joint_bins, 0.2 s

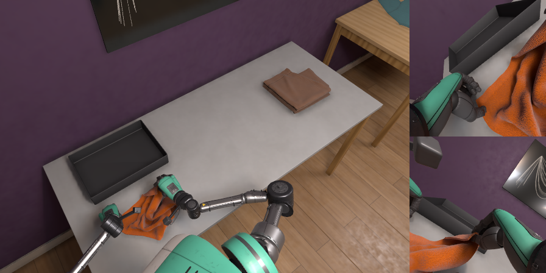R joints 68 64 -80 129 -14 -56 93, 559 -138 116, 66 14 -74, 74 7 67, 0, tips 16 39 125, 21 52 126, 3 46 125, -13 47 121, -27 49 109. L joints 80 38 -82 106 39 -72 70, 560 62 31, 2 -5 -100, -100 4 -2, 35, tips 15 -22 125, 21 -72 126, 4 -72 125, -13 -73 122, -28 -74 109. Torso joints 199. Base. Camera -59 41 1279, 49 -34 -80, -57 -82 0

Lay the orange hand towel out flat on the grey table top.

128 128 128 128 128 128 128 0 128 128 128 128 128 128 128 128 128 128 128 128 128 128 128 128 124 127 123 127 124 130 94 128 128 128 128 128 128 128 128 128 128 128 128 128 128 128 128 128 128 128
